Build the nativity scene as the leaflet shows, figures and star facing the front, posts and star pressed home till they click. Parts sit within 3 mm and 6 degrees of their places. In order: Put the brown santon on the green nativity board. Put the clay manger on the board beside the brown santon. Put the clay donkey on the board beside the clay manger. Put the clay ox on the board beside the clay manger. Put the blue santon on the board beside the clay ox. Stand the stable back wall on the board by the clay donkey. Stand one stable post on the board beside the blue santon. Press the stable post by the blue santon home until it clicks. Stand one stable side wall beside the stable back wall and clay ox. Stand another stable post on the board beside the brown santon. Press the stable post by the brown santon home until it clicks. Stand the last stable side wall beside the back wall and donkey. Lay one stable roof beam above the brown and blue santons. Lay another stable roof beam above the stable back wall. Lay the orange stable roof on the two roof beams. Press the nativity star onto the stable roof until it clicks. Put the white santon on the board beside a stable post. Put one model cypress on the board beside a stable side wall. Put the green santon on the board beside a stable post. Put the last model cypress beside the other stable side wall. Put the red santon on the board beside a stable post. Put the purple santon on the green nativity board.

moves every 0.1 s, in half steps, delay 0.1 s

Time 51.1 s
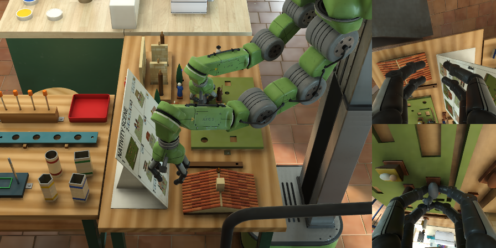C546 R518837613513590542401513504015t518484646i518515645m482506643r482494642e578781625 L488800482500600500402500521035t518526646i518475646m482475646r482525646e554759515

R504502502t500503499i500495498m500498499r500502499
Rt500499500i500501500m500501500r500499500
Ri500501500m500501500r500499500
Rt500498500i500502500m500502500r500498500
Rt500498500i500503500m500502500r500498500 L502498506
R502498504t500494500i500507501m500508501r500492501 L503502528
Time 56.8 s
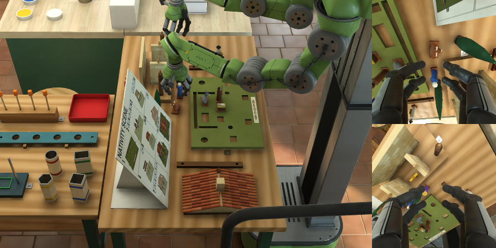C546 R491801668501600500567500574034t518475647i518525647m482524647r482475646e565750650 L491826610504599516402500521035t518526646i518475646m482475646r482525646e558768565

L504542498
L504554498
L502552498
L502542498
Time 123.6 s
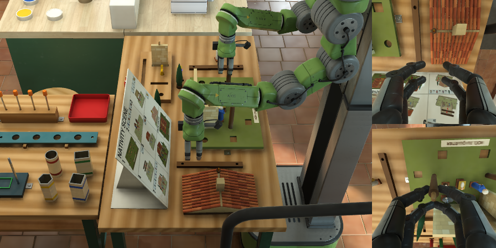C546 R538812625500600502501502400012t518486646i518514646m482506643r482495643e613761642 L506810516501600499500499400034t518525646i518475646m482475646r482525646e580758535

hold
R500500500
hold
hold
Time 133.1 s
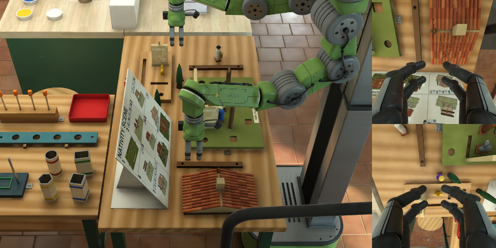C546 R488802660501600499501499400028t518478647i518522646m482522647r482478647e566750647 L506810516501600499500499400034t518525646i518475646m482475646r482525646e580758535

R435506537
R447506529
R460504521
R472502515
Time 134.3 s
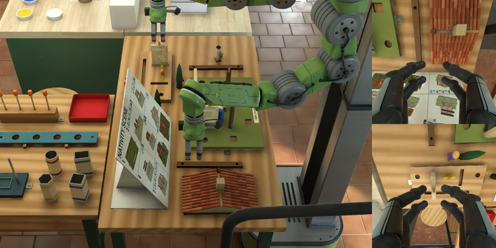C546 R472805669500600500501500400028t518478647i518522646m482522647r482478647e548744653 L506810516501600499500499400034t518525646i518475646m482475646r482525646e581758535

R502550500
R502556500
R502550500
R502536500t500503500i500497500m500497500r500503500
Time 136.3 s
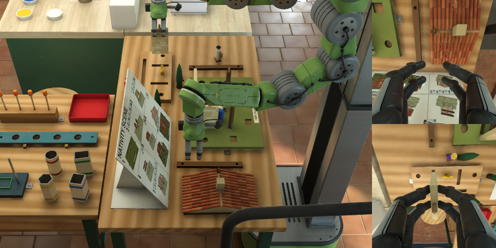C546 R473797668499600500501500400006t519490645i518511645m482512645r482490645e549742652 L506810516501600499500499400034t518525646i518475646m482475646r482525646e580758535

R567458437
R579468427
R581470427
R579470427
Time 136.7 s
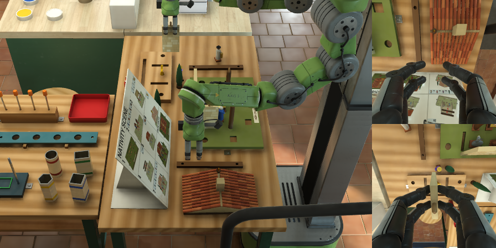C546 R486788655499600500501500400006t519490645i518511645m482512645r482490645e560743646 L506810516501600499500499400034t518525646i518475646m482475646r482525646e580758535

R579472427
R579472427
R577474429
R575478431498502496500
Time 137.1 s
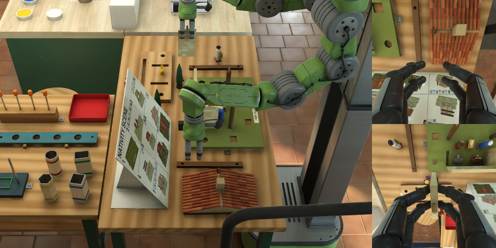C546 R503781640499600500501500400006t519490645i518511645m482512645r482490645e575743640 L506810516501600499500499400034t518525646i518475646m482475646r482525646e580758535

R573486437e552504489
R565498449498500498500e546514493
R553512461e538518497 Le498502500
R540528475
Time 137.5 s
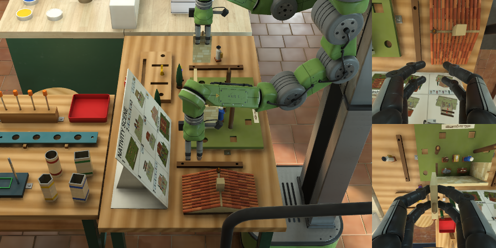C546 R516780628499600500501500400006t519490645i518511645m482512645r482490645e587744638 L507810516501600499500499400034t518525646i518475646m482475646r482525646e580759535

R528546483
R516574492
R506594498
R504602502e516548502
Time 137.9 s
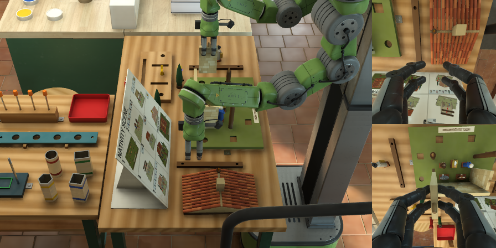C546 R521792625500600500501500400006t519490645i518511645m482512645r482490645e593753638 L506810516501600499500499400034t518525646i518475646m482475646r482525646e580759535

R502596500
R504578500
R504556500
R504530502
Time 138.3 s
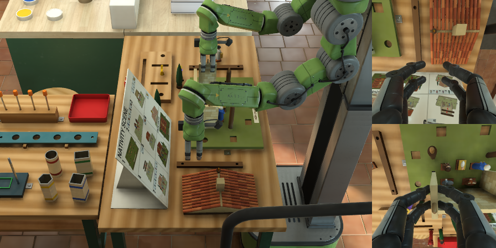C546 R521811625501600500501500400006t519490645i518511645m482512645r482490645e595762638 L506810516501600499500499400034t518525646i518475646m482475646r482525646e580759535

hold
hold
R502498500
R502500500
R500506502
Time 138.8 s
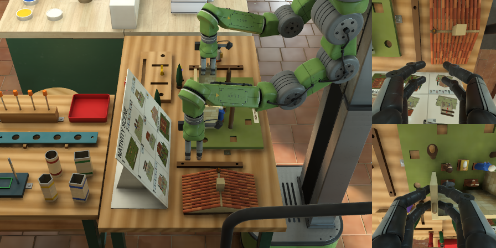C546 R521813625500600499501499400006t519490645i518511645m482512645r482490645e596764638 L506810516501600499500499400034t518525646i518475646m482475646r482525646e580759535

R500512502502502502500
R502514502
R502512500
R502510502
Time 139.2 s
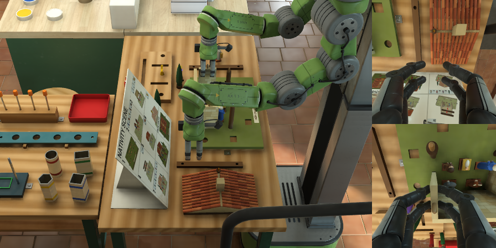C546 R521816625499600500500500400006t519490645i518511645m482512645r482490645e597765638 L506810516501600499500499400034t518525646i518475646m482475646r482525646e580759535

R502510502
R502510500
R502510500
R502510500
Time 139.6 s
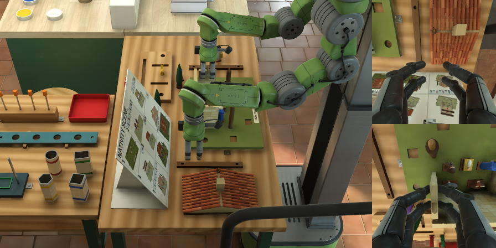C546 R521818625499600500500500400006t519490645i518511645m482512645r482490645e597766638 L506810516501600499500499400034t518525646i518475646m482475646r482525646e580759535

R502510500
hold
R502502502
hold
hold
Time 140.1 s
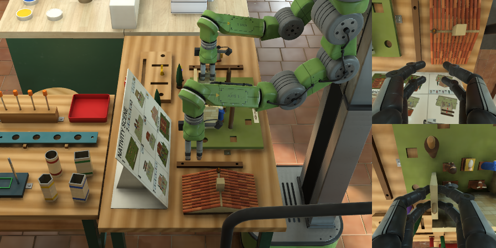C546 R521820625499600500500500400006t519490645i518511645m482512645r482490645e597767638 L507810516501600499500499400034t518525646i518475646m482475646r482525646e580759535

R502500500t499515493i501478489m501478490r501522489 L506514514
Rt500505498i500492497m500492497r500508497 L509530528
Rt500499500i500501500m500501500r500499500 L515548540
R502500502t500499500i500501500m500501500r500499500 L517556548500500502500
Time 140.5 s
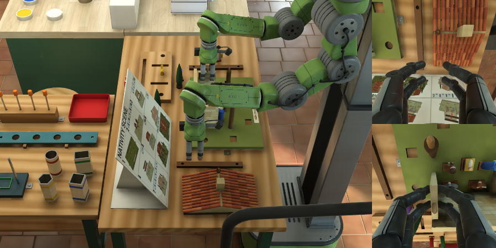C546 R521820625499600500500500400008t519489646i518512646m482513645r482489646e597767638 L508816520501600499500499400034t518525646i518475646m482475646r482525646e583761536

R502500502t500499500i500502500m500501500r500499500 L519558550
Rt500498500i500502500m500502500r500498500 L515552544
Rt500494500i500505500m500506500r500493500 L513542534
R502494500t500491500i500507500m500509500r500491500 L510530526502500502500
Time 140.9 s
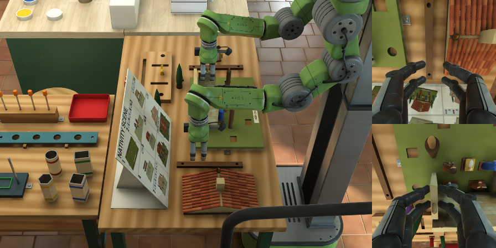C546 R521820625499600500500500400012t518486646i518515646m482515646r482487646e597767638 L511826529500600499500499400034t518525646i518475646m482475646r482525646e587764539

R502472500i500506501m500506501 L506514514
R500446502t500497501i500503501m500502501r500496501
R490422508t500498501i500502501m500501501r500497501
R480416520500500498500i500502500
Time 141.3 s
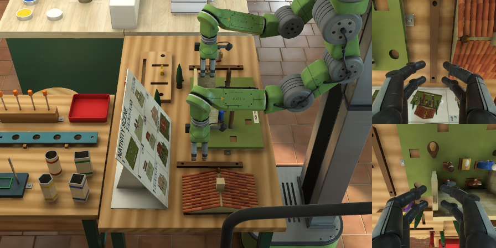C546 R521812625499600500500500400026t518479646i518521647m482522646r482479646e597765638 L512829531500600500500500400034t518525646i518475646m482475646r482525646e589766539

R465442547t500499500r500499500
R459474577
R476494598500498498500
R498498608
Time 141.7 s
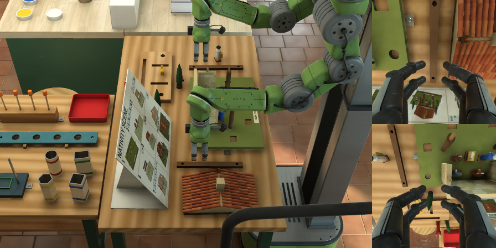C546 R514802637500600500500500400029t518478647i518523646m482522647r482478647e589759639 L512829531500600500500500400034t518525646i518475646m482475646r482525646e589766539

R512500610 L504498502
R516500610
R520514602502498500500
R524530594e506502516
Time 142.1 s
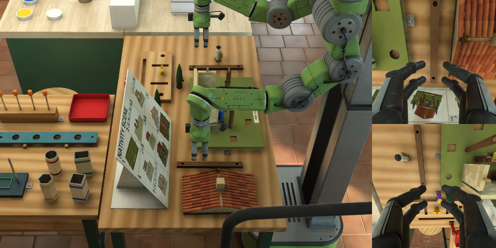C546 R516803661500600499501499400029t518478647i518523646m482522647r482478647e589758643 L512829532500600500500500400034t518525646i518475646m482475646r482525646e589766539

R529548579
R531560561
R529556543
R523540530
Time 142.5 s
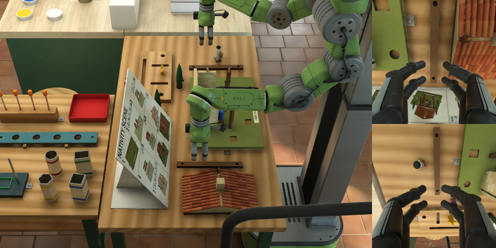C546 R521814676501600499502499400029t518478647i518523646m482522647r482478647e591760646 L512829532500600500500500400034t518525646i518475646m482475646r482525646e589765539

R516520516
hold
R502500498
hold
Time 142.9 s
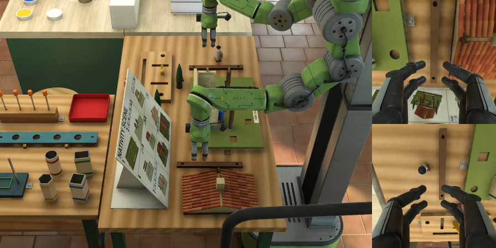C546 R524817679500600500502500400029t518478647i518523646m482522647r482478647e593762646 L512829532500600500500500400034t518525646i518475646m482475646r482525646e589765539

hold
hold
L502522498t500495500i500505500m500505500r500495500
L502544498t500489500i500511500m500511500r500489500
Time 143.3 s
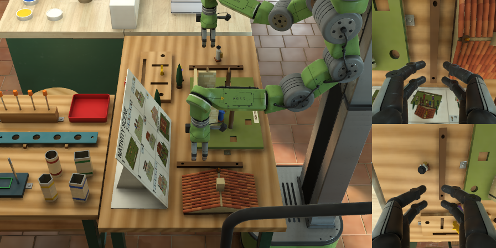C546 R524817679500600500502500400029t518478647i518523646m482522647r482478647e593762646 L512829532500600500500500400033t518525646i518475646m482475646r482525646e589765539

L502550498t500497499i500505499m500505499r500495499
L502546498500498500500t500499500i500501500m500501500r500499500
L502536498t500497500i500503500m500503500r500497500
L502526500t500496500i500506499m500506499r500494499
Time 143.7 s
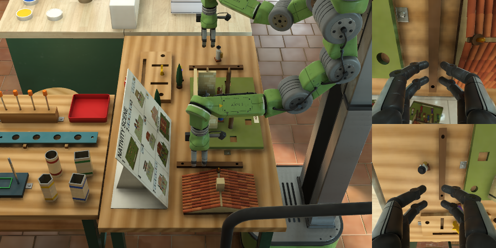C546 R524817679500600500502500400029t518478647i518523646m482522647r482478647e593762646 L512840531501600500501500400022t518519646i518481646m482481646r482519646e588768539

L502516500t500491497i500513495m500513495r500486495
L502510502t500498500i500502500m500502500r500498500
L504506508t500497499i500503499m500503499r500497499
L504506516t500495498i500510496m500510496r500489496
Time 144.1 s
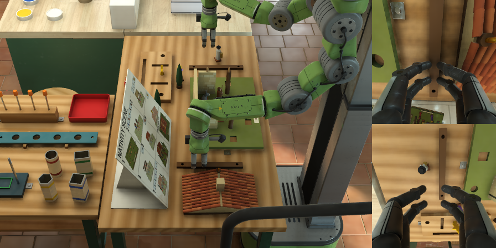C546 R524817679500600500502500400029t518478647i518523646m482522647r482478647e593762646 L512843531500600500501500400008t518512645i518488645m482488645r482514645e588768539

L504506520t500490496i500516493m500516493r500482493
L504504518
L504498514
L504488506
